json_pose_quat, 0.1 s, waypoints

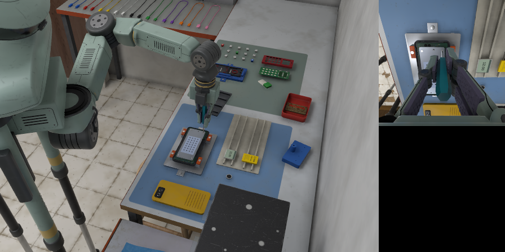R 617 101 100, -1 1 -100, 86 -51 -1, 12. Base. Camera 399 -782 926, 14 71 -69, 98 -20 -1
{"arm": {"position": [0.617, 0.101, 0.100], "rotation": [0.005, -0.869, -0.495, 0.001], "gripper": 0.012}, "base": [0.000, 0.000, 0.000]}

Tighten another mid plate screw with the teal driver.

{"arm": {"position": [0.617, 0.102, 0.099], "rotation": [0.000, -0.869, -0.495, 0.001], "gripper": 0.000}}
